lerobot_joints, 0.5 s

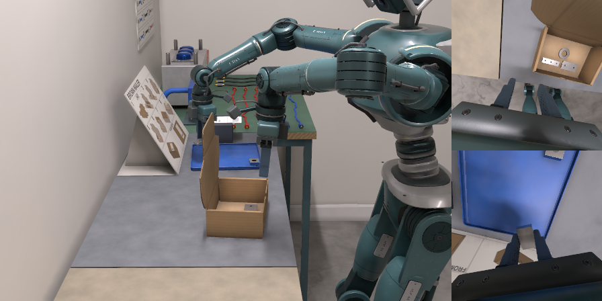R joints 97 42 -123 67 -73 66 -9, 561 -348 87, 1 0 -100, -48 88 0, 27. L joints 119 52 -120 124 -84 73 -119, 391 205 200, 9 -1 -100, -10 -100 0, 45. Torso joints 475. Base. Camera 464 1557 727, 1 -94 -34, -100 -1 -2
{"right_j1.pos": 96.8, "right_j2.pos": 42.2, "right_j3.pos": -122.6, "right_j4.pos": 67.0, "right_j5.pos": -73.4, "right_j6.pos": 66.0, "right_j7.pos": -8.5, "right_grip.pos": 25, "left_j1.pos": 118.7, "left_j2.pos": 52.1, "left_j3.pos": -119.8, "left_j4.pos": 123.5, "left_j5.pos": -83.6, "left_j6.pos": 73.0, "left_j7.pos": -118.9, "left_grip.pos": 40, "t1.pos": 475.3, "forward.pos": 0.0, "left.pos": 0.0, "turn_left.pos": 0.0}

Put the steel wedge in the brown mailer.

{"right_j1.pos": 104.8, "right_j2.pos": 45.6, "right_j3.pos": -123.5, "right_j4.pos": 98.4, "right_j5.pos": -82.9, "right_j6.pos": 65.8, "right_j7.pos": -17.4, "right_grip.pos": 0, "left_j1.pos": 118.8, "left_j2.pos": 52.1, "left_j3.pos": -119.8, "left_j4.pos": 123.6, "left_j5.pos": -83.5, "left_j6.pos": 73.1, "left_j7.pos": -118.9, "left_grip.pos": 40, "t1.pos": 474.4, "forward.pos": 0.0, "left.pos": 0.0, "turn_left.pos": 0.0}
